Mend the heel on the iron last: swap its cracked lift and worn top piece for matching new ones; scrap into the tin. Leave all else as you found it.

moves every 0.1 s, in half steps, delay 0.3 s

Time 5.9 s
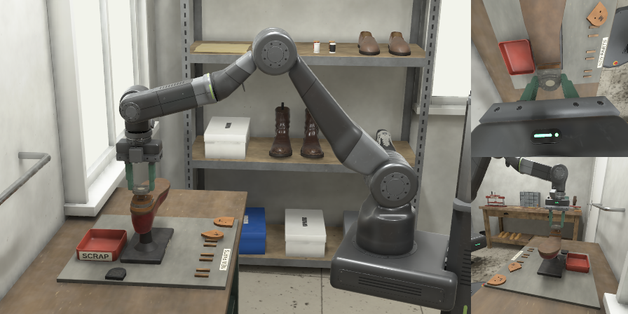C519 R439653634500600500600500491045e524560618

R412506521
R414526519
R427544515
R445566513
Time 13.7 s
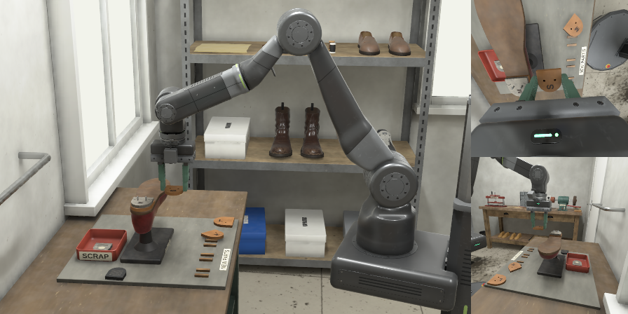C519 R464659639500600500600500492048e538549620

R510604501
R504600499
R502584500
R502564500
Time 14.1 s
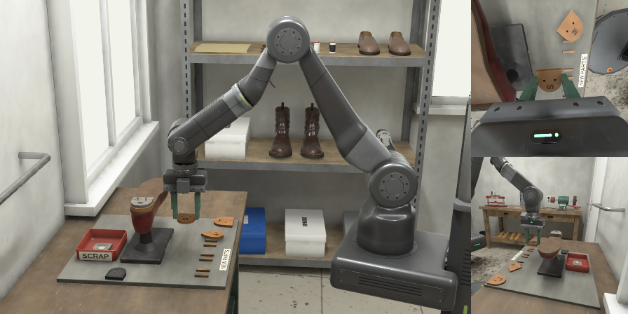C519 R468682640500600500600500492048e528556621

R502542500
R502526502
R502514502
R502510500500502500511
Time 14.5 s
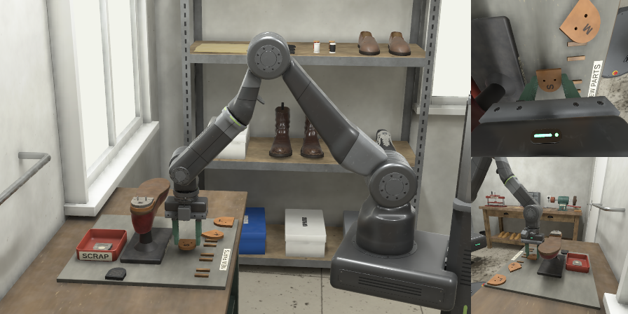C519 R468698640500600500600500492048e519564621

hold
hold
hold
hold
